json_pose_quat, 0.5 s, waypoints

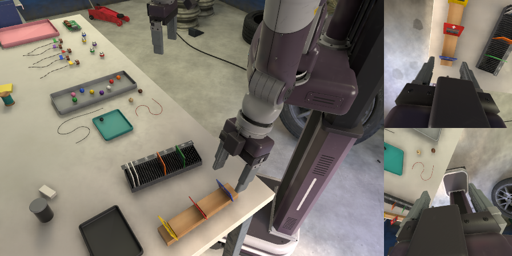R 409 57 188, 0 0 -100, 0 -100 0, 94. L 112 404 88, 16 24 -96, 82 -57 0, 63. Camera 85 765 559, 23 -69 -69, -94 -33 2
{"right": {"position": [0.409, 0.057, 0.188], "rotation": [0.001, 1.000, 0.001, 0.000], "gripper": 0.094}, "left": {"position": [0.112, 0.404, 0.088], "rotation": [0.069, -0.877, -0.458, -0.127], "gripper": 0.063}}

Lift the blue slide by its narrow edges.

{"right": {"position": [0.409, 0.058, 0.188]}, "left": {"position": [0.119, 0.413, 0.056], "rotation": [0.068, -0.876, -0.458, -0.134]}}
